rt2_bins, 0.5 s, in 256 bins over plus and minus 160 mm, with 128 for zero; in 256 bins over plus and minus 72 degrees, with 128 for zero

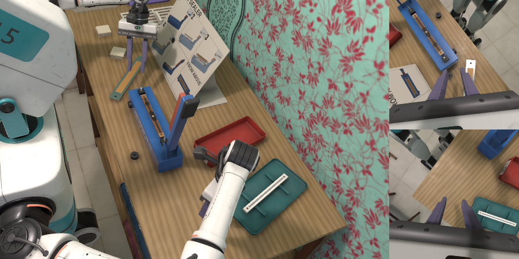R 467 -207 162, -9 11 -99, 84 54 -1, 44. L 434 405 133, -16 -33 -93, -90 43 1, 36. Base. Camera 183 -594 1028, 30 57 -76, 93 -36 10

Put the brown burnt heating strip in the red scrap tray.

0 189 131 115 135 132 68 167 130 39 128 128 128 157 183 128 128 128
